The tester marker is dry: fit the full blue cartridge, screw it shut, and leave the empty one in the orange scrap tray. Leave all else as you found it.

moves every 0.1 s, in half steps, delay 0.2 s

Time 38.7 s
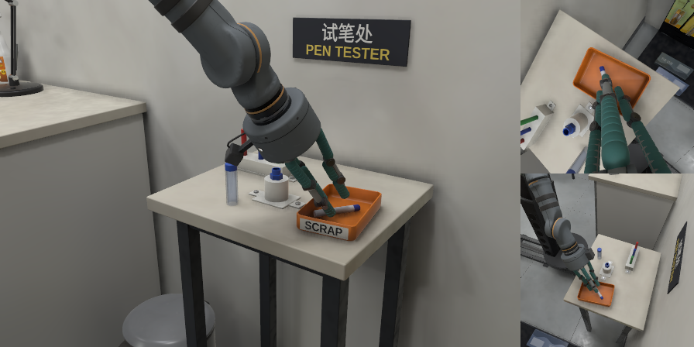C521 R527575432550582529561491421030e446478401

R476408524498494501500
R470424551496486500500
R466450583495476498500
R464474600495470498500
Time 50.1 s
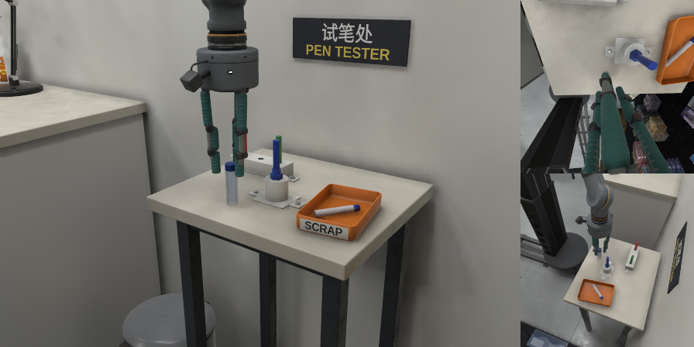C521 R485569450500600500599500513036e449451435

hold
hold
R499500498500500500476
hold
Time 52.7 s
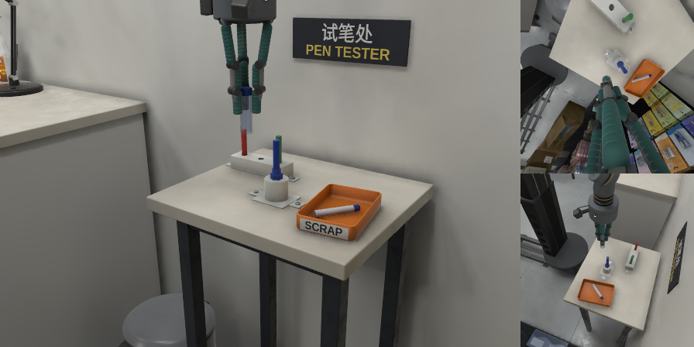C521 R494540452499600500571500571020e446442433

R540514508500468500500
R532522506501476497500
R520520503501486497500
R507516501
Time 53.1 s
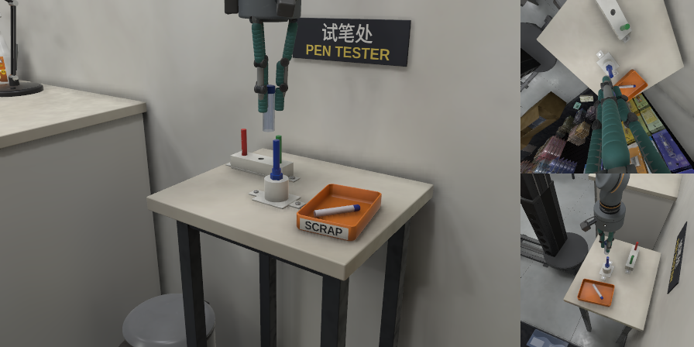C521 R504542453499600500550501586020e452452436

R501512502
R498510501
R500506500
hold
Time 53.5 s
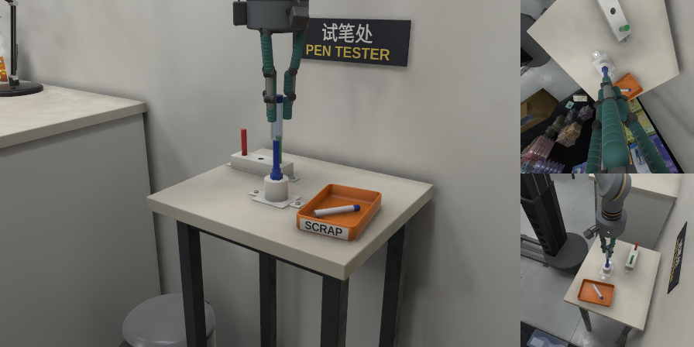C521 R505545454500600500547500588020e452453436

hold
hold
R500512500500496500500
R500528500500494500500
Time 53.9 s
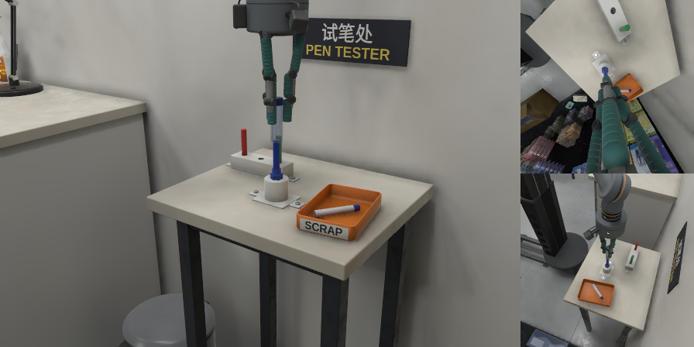C521 R505546454500600500547500588020e453454436

R500540500500492500500
R500544500500490500500
R500540500500490500500
R500532500502490499500
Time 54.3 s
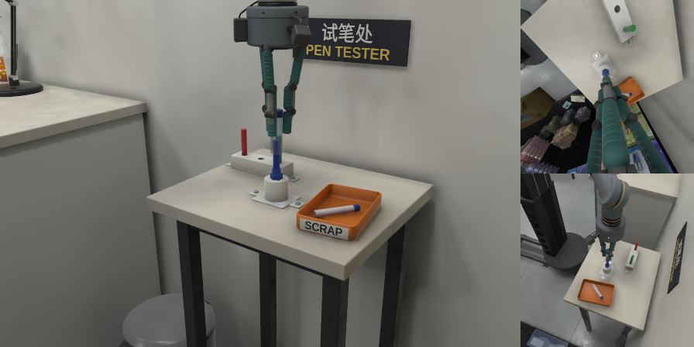C521 R505552454500600500543500591020e454457436

R500518500
R500506500
hold
hold
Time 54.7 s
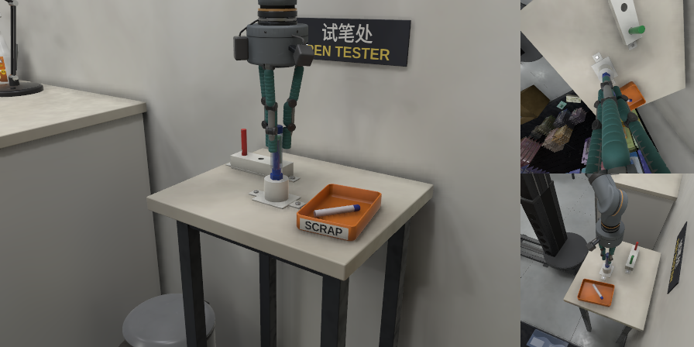C521 R505558454500600500537500593020e455460436

R500500500498508501500
R500500500498542501500
R501502502499578498500
R500502500499596498500
R497502499500600500500
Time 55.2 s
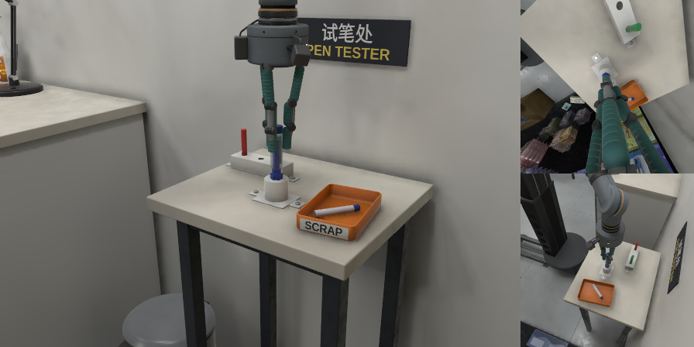C521 R505558454500600500550500587020e455460437

R497502499500600500500
R499502498498600501500
R500502500498600501500
R502504499500600500500
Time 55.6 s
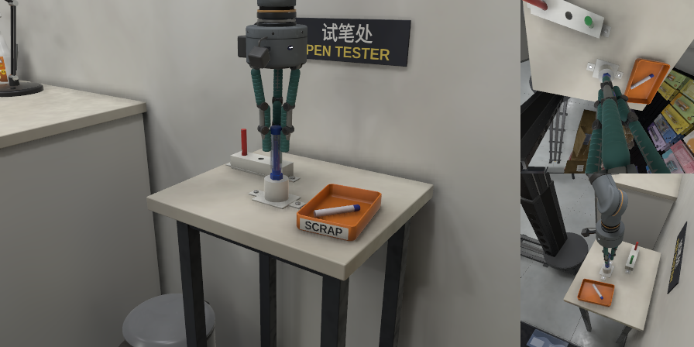C521 R505559454500600500595500531020e455459438

R503504501499600498500
R503502501499600498500
R502502504500598500500
R499504503500598500500
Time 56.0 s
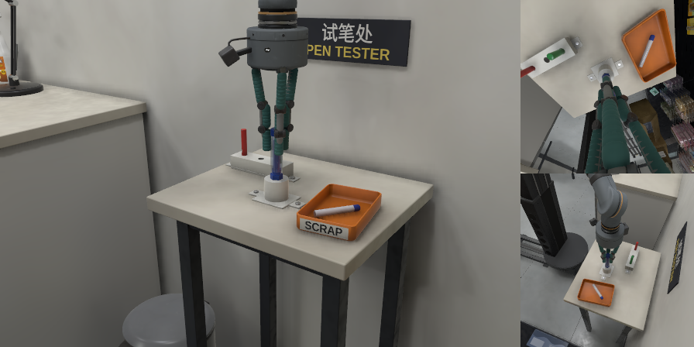C521 R505559454500600500590500457020e455459439

R497504504500600500500
R496504502500600500500
R497502499500600500500
R497502499500600500500
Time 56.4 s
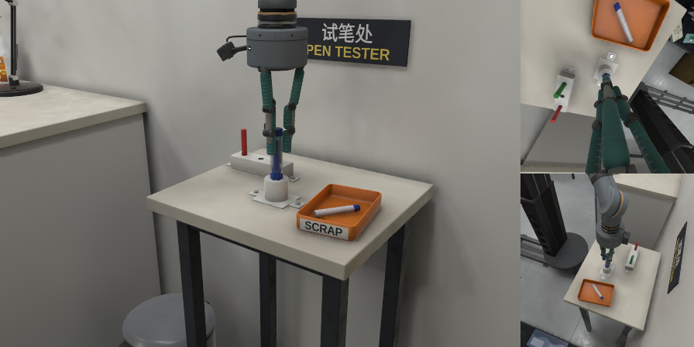C521 R505559454500600500537500407020e455459440

R499502498500600500500
R502502499498598501500
R503504501498600501500
R503502501498600501500
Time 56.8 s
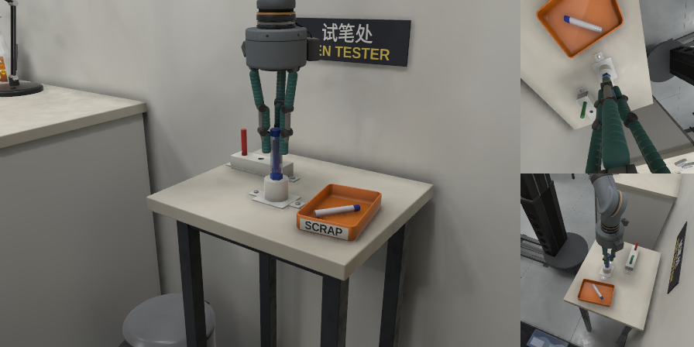C521 R505559453501600500463501407020e454458442

R504502503500600500500
R502502504500600500500
R500504504499600498500
R497504504499600498500
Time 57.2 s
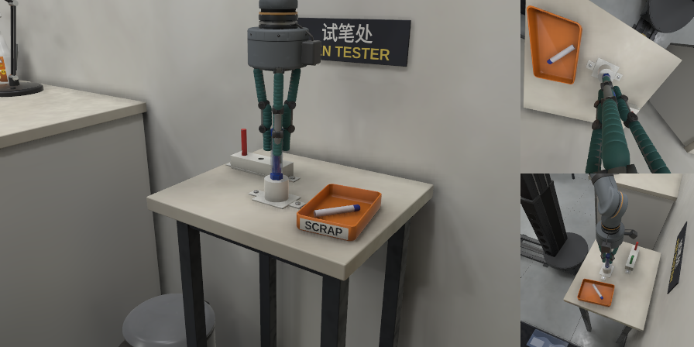C521 R506560453499600500406499466020e454460444

R497502504500600500500
R498502501500600500500
R499502503500598500500
R501502502500598500500
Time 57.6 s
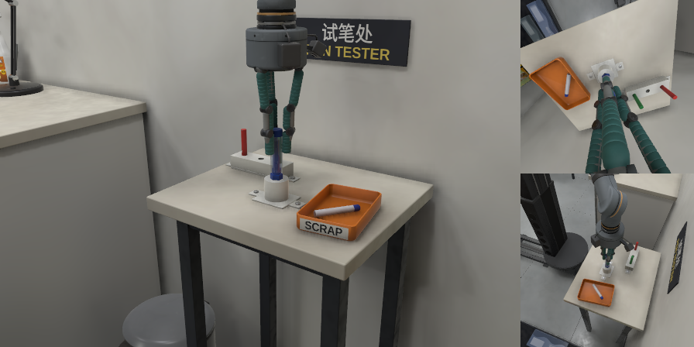C521 R505560453500600500408500540020e453460445

R501504502501600502500
R501502502500600500500
R499502503500586500500
R499502503500550500500
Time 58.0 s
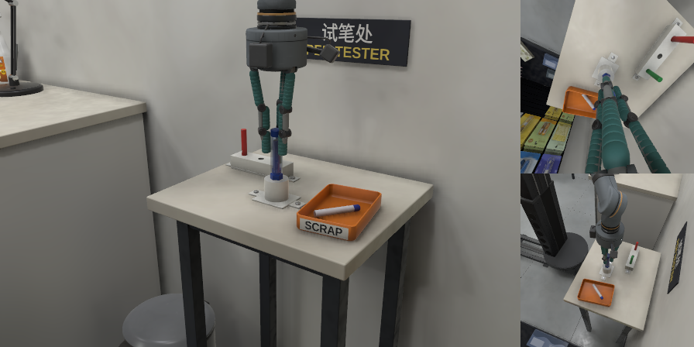C521 R505560453500600500452500588020e452462446

hold
hold
R501502502501498502510
R501502502501490502509
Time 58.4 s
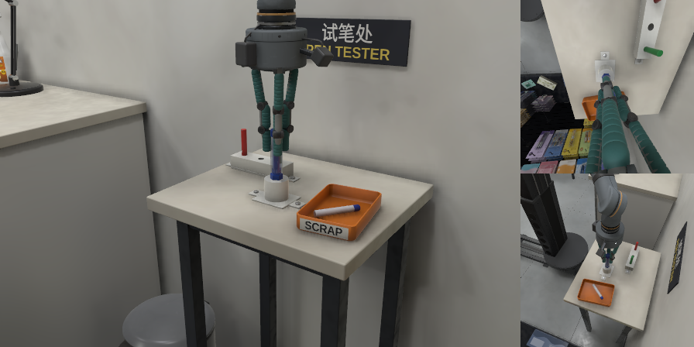C521 R505560453501600500491500600020e451463447

R501502502500452500500
R501500497502412499500
R499500498502394499500
R499500498500390500500
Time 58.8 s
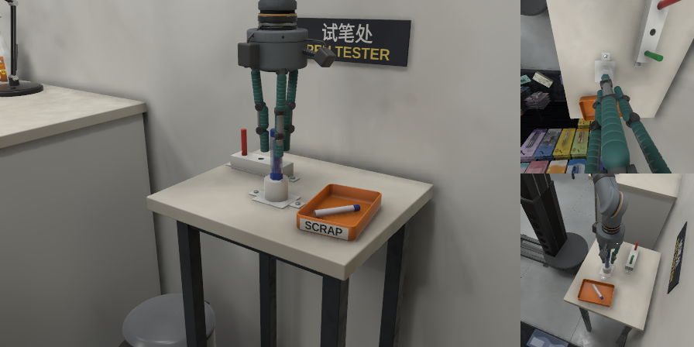C521 R505560454500600500476500597029e452463447

R501500502501388502500
R503500501503390501500
R502500499502390499500
R499500498502390499500
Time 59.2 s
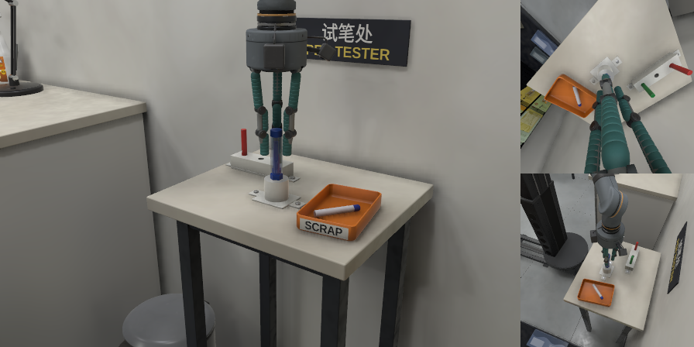C521 R505560454500600500412500548029e453461446

R498498501500390500500
R500500500501390502500
R502500499501390502500
R501500497503390501500
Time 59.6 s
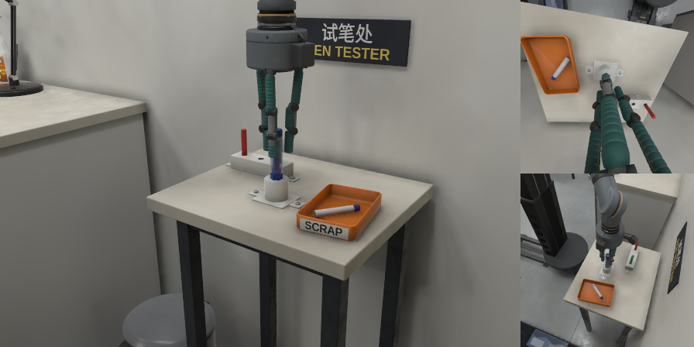C521 R505560454500600500409500458029e454460444

R498500501502390499500
R500500500502390499500
R500500500501390502500
R502500499501390502500
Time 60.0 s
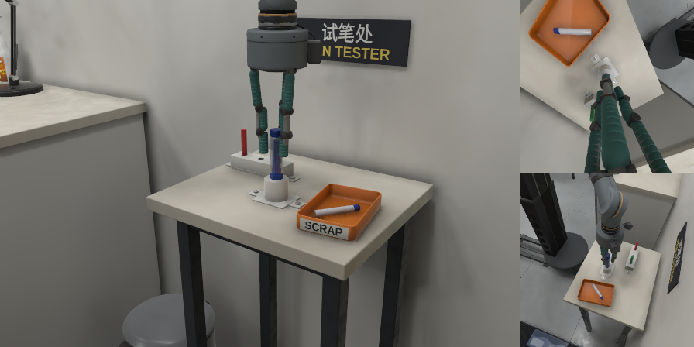C521 R505560454500600500460500408029e454459442

R500500500502390499500
R500500500502390499500
R498500501500390500500
R500500500501390502500
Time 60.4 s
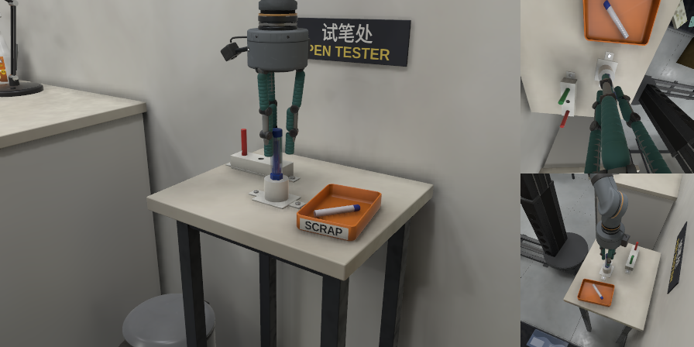C521 R505560454500600500550500413029e455459441

R500500500501390502500
R501500497500390500500
R500500500502390499500
R500500500501390502500
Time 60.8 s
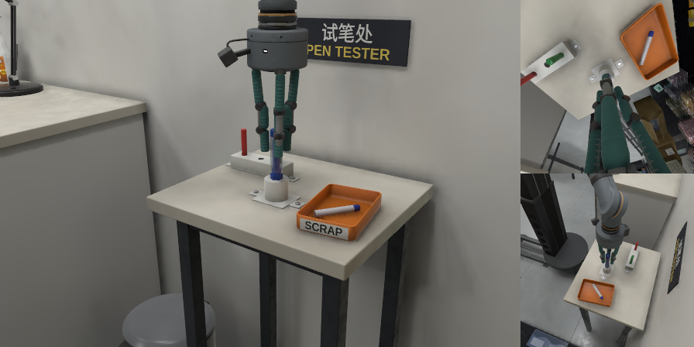C521 R505560454500600500598500479029e455459439

R500500500500388500500
R500502500500388500500
R500500500501390502500
R500500500503398501483
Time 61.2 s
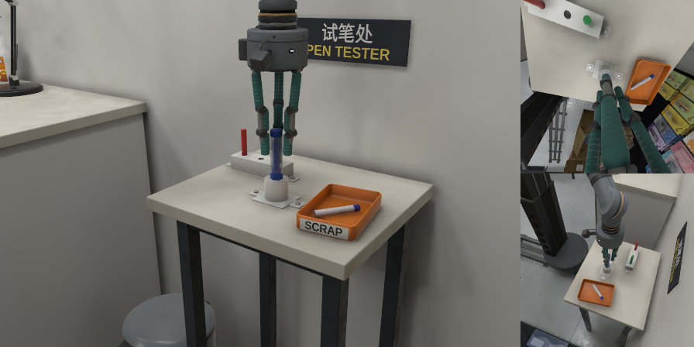C521 R505560454500600500587500549029e455460439

R500500500502434499500
R500500500500476500500
hold
hold
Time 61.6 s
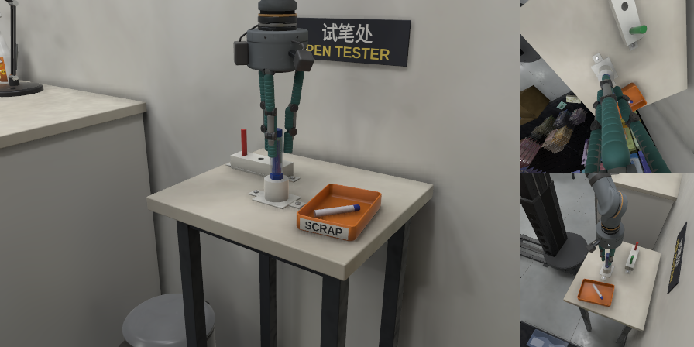C521 R505560454500600500535500594022e455460438

hold
R500500500500546500500
R500500500500594500500
R500500500500610500500
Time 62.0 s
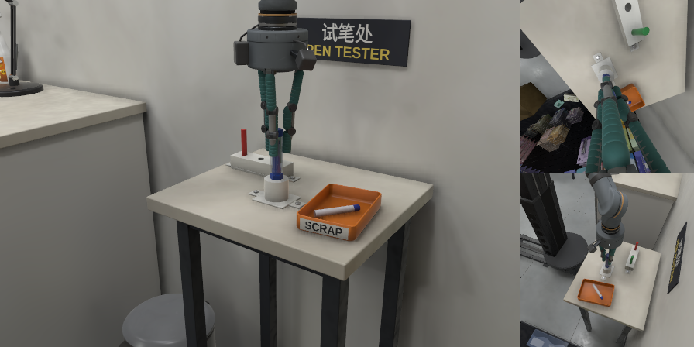C521 R505560454500600500533500594020e455461438

R500500500500610500500e502500499
R500500500498610501500
R500500500500610500500
R500500500499610498500
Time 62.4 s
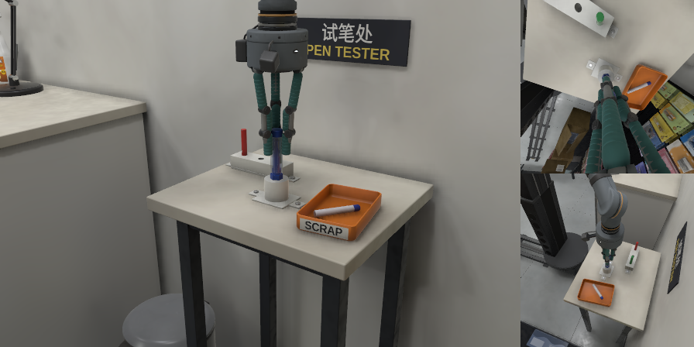C521 R505560454500600500593500536020e455460439

R498500501500610500500
R500500500500612500500
R500500500500610500500
R500500500498610501500
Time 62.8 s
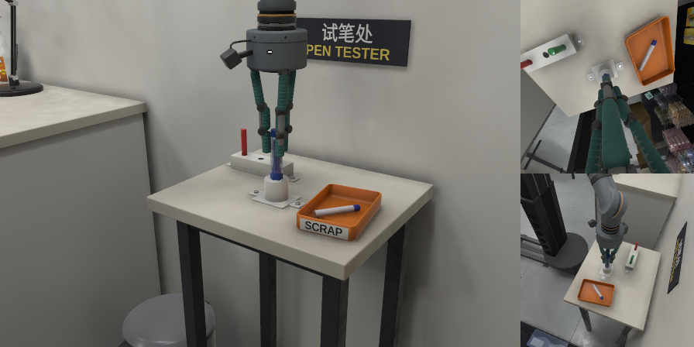C521 R505560454500600500593500464020e455459440

R500500500500610500500
R498500501500610500500
R498500501500610500500
R501500502500610500500
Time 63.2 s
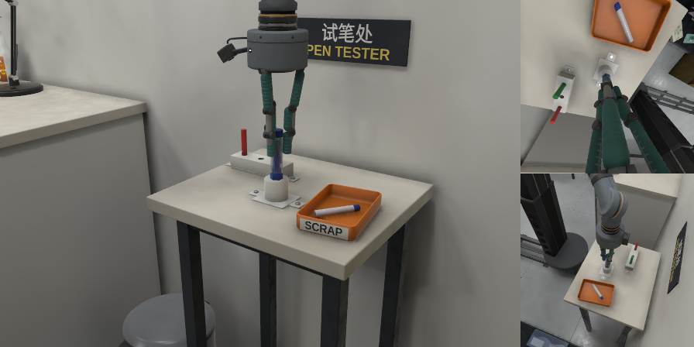C521 R505560454500600500536500407020e455459441

R501500502500612500500
R499500503500612500500
R499500503500610500500
R501500502500610500500
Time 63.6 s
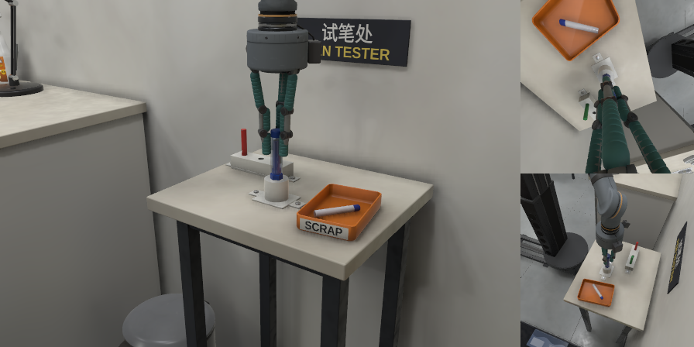C521 R505560453500600500455500411020e454460443

R501500502500610500500e498500501
R501500502500612500500
R501500502500610500500
R501500502500610500500
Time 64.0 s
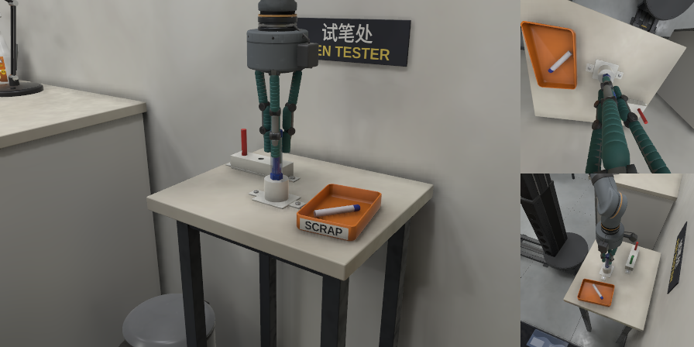C521 R505560453500600500404500473020e454460444

R499500503497610499500
R501500502497612499500
R501500502500612500500
R500500500500610500500
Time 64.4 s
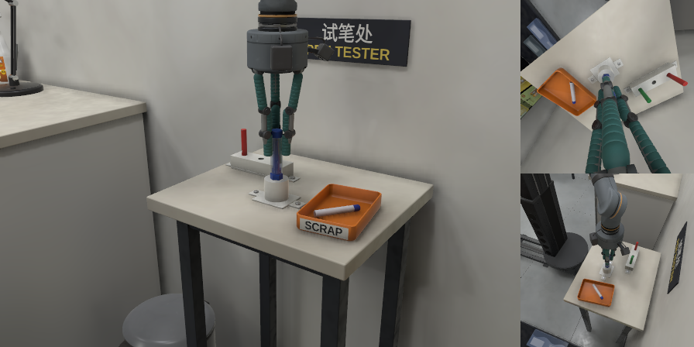C521 R505560454500600500415500553020e453461445

R500500500500602500510
R501500502500562500509
R501500502500514500500
R499502498500456500500
